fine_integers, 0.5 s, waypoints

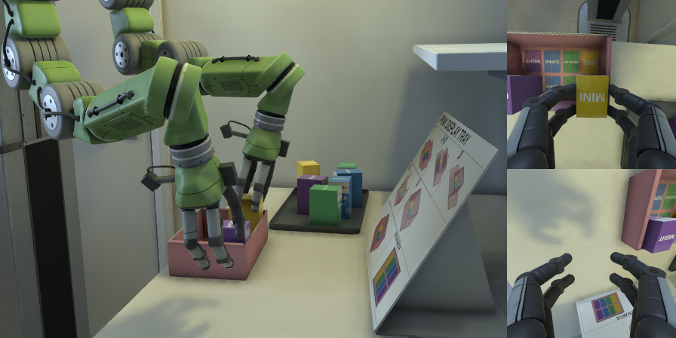R 490 -384 106, 15 27 -95, -2 96 27, 56, tips 19 -36 146, 18 36 147, -18 37 147, -18 -36 146. L 457 -82 98, -26 -1 -96, -4 100 1, 41, tips 18 29 146, 18 -28 146, -18 -28 146, -18 29 146. Base. Camera 745 -1184 405, -24 95 -21, 97 24 -2
49038,-38417,10636,-13,29617,4156,5621,1862,-3595,14638,1842,3626,14680,-1842,3663,14691,-1842,-3569,14649,45693,-8210,9804,623,-28743,1,4122,1824,2936,14622,1842,-2786,14610,-1842,-2793,14636,-1842,2907,14648,0,0,0

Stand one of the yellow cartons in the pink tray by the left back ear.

49008,-38431,10644,-14,29623,4150,5601,1861,-3647,14656,1842,3644,14672,-1842,3694,14695,-1842,-3601,14653,45658,-8145,9381,630,-28787,8,2638,1824,2687,14572,1842,-2386,14560,-1842,-2342,14586,-1842,2358,14548,-6,-2,3
